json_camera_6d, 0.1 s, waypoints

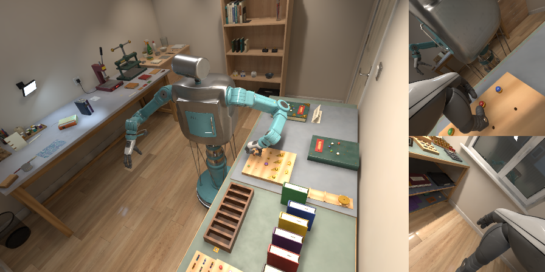R -433 150 1325, 15 76 63, -37 64 -67, 96, tips 15 -12 123, 21 106 124, 4 106 125. L 307 118 1323, 13 75 65, 88 22 -43, 11, tips 17 -29 106, 17 -66 107, 6 -44 74. Base. Camera 1014, -15 -76 -63
{"right": {"position": [-0.433, 0.150, 1.325], "rotation": [0.917, 0.130, -0.378, -0.369, 0.639, -0.675], "gripper": 0.096, "thumb": [0.015, -0.012, 0.123], "index": [0.021, 0.106, 0.124], "middle": [0.004, 0.106, 0.125]}, "left": {"position": [0.307, 0.118, 1.323], "rotation": [0.462, -0.627, 0.627, 0.877, 0.219, -0.427], "gripper": 0.011, "thumb": [0.017, -0.029, 0.106], "index": [0.017, -0.066, 0.107], "middle": [0.006, -0.044, 0.074]}, "base": [0.000, 0.000, 0.000]}

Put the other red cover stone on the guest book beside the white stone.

{"right": {"position": [-0.433, 0.149, 1.325], "rotation": [0.917, 0.130, -0.378, -0.369, 0.639, -0.675], "gripper": 0.096, "thumb": [0.015, -0.012, 0.123], "index": [0.021, 0.106, 0.124], "middle": [0.004, 0.106, 0.125]}, "left": {"position": [0.311, 0.126, 1.333], "rotation": [0.462, -0.626, 0.628, 0.877, 0.218, -0.428], "gripper": 0.007, "thumb": [0.017, -0.030, 0.106], "index": [0.017, -0.061, 0.107], "middle": [0.006, -0.044, 0.073]}, "base": [0.000, 0.000, 0.000]}
